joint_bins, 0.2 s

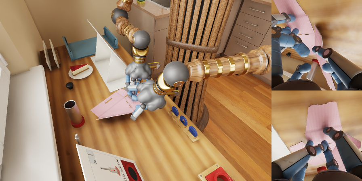R joints 83 30 -121 118 15 -90 43, 509 -155 29, 25 0 -97, 97 5 25, 0, tips 0 26 162, 34 6 188, -1 34 190, -32 3 189. L joints 33 47 -91 88 67 -64 -42, 624 -88 71, -3 -51 -86, 5 86 -51, 10, tips 0 -4 176, 34 0 132, 0 -34 132, -34 0 132. Torso joints 547. Base. Camera 1064 135 646, -64 -34 -69, -44 90 -4

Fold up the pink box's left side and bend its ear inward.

128 128 129 128 128 128 128 0 128 128 128 128 128 128 128 128 128 128 129 128 130 124 128 131 133 129 120 18 128 132 130 128 128 128 128 128 128 128 128 128 128 128 128 128
